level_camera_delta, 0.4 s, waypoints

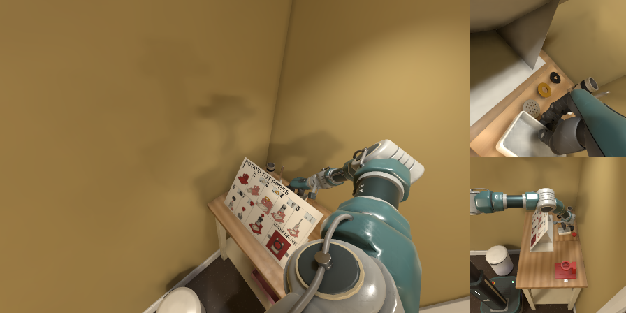R 315 715 532, 6 100 2, -75 3 66, 0, tips 16 40 124, 24 53 125, 8 52 125, -10 41 57, -22 40 52. Base. Camera 802, 0 64 77, 100 0 0

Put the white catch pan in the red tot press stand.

R524429485513452478500t502526487i497489495m497488493r500501499l500501499 B500500500
